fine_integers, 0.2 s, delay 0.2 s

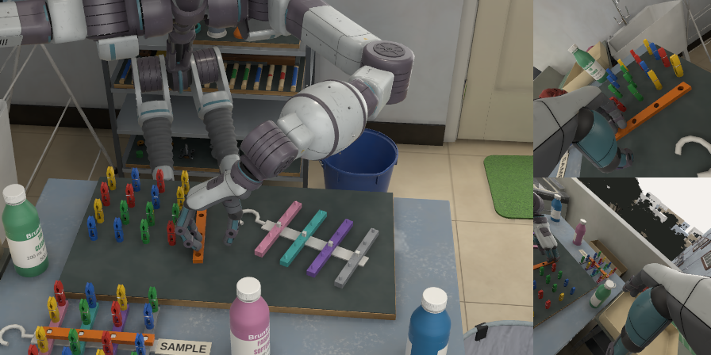R 550 -479 363, 0 0 -100, 100 0 0, 119, tips 21 -14 152, 30 130 154, 6 130 155. L 805 -85 49, 9 -3 -100, 25 97 -1, 40, tips 22 -27 154, 30 -88 154, 6 -88 155. Camera 2087 -288 1240, -76 19 -63, 25 97 -1
54954,-47876,36347,22214,22189,2,11900,2127,-1356,15191,2995,12957,15361,573,13026,15452,80495,-8468,4905,3791,30236,-299,4040,2150,-2750,15357,3022,-8831,15435,560,-8827,15475

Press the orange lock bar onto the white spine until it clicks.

54986,-47924,36278,22211,22201,8,11900,2125,-1353,15192,2996,12954,15362,572,13023,15453,85675,-9758,4756,3773,30175,-206,4067,2175,-2711,15327,3007,-8858,15449,562,-8832,15471
